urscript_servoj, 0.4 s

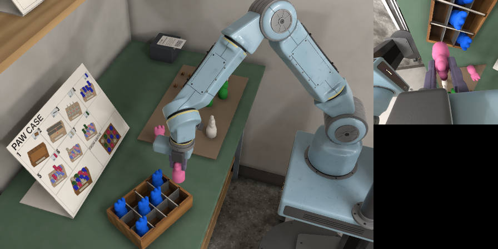R joints -9 35 35 105 -41 56 -50, 471 273 984, 0 0 -100, 100 4 0, 23. Torso joints 542. Base. Camera 202 998 1866, 24 -69 -68, -94 -34 1
servoj([-0.1584, 0.6112, 0.6036, 1.8361, -0.7188, 0.9765, -0.8765])
rq_move(175)
set_torso([0.542])
set_base([0.000, 0.000, 0.0000])

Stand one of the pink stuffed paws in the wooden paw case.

servoj([-0.3486, 0.7176, 0.5088, 1.5860, -0.7078, 1.1123, -0.6258])
rq_move(191)
